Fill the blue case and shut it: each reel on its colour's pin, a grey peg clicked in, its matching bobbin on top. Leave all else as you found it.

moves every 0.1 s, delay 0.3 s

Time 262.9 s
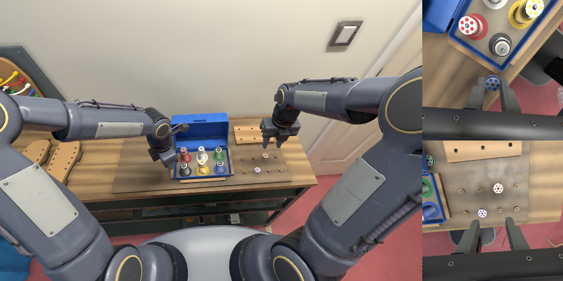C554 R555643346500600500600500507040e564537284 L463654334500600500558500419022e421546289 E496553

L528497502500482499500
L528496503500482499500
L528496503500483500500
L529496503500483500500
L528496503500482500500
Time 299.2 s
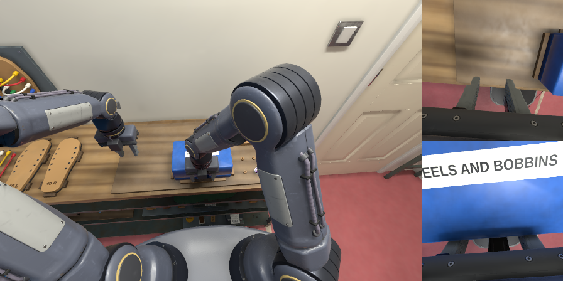C554 R492670327500600500600500507067e521546295 L428643337500600500600500507039e418541273 E496553

R517453499500500500540
R532461499500500500534
R545474498
R552484498
R554488498
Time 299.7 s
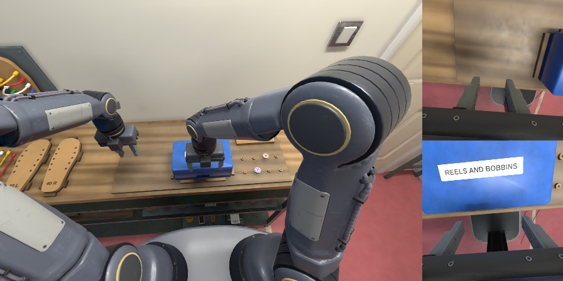C554 R497647327500600500600500507098e534537284 L428643338500600500600500507039e418541273 E496553

R554490497
R554490497
R553489498
R544491498
R532494498
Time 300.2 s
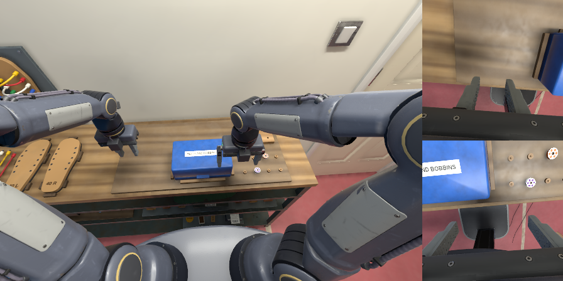C554 R525639326499600500600501507110e557533274 L428643338500600500600500507039e418541273 E496553

R517496499
hold
hold
hold
hold
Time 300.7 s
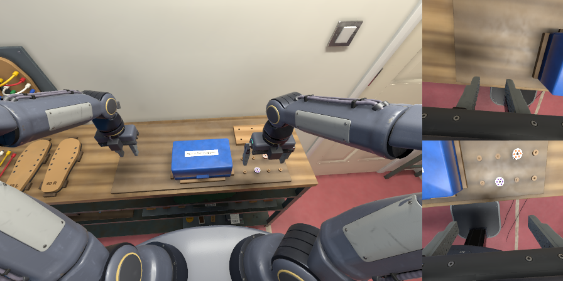C554 R542635326500600500600500507110e570534266 L428643338500600500600500507039e418541273 E496553

hold
R499500499
hold
hold
hold
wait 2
